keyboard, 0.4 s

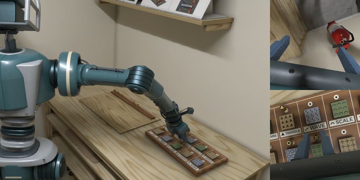R 267 745 1138, 42 87 27, 55 0 -83, 24. L -622 315 1311, 0 100 0, -100 0 -7, 110. Base. Camera 1688, 2 41 91, 100 -5 0

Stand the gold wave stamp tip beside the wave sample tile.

R> a31 r25 w58 q1
